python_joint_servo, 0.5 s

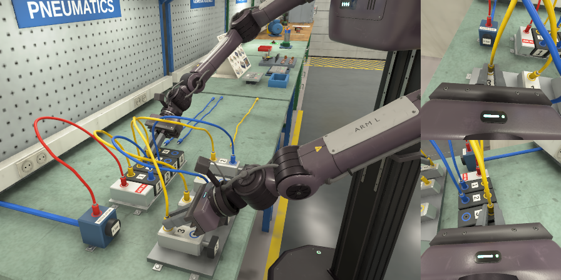R joints 49 38 -87 55 -4 19 -120, 658 -180 74, 60 59 -53, 70 -71 0, 12. L joints 48 38 -88 65 2 0 -112, 659 160 76, 71 -45 -54, -53 -85 0, 12. Torso joints 926. Base. Camera 732 668 510, -27 -86 -43, -95 30 0
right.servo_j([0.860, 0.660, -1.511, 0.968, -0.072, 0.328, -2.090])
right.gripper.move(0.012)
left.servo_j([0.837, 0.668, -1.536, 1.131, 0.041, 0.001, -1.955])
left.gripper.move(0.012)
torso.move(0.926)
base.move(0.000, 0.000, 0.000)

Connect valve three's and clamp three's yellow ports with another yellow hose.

right.servo_j([0.859, 0.599, -1.533, 0.864, -0.103, 0.333, -2.088])
right.gripper.move(0.000)
left.servo_j([0.836, 0.617, -1.550, 1.043, -0.007, 0.008, -1.945])
left.gripper.move(0.000)
torso.move(0.924)
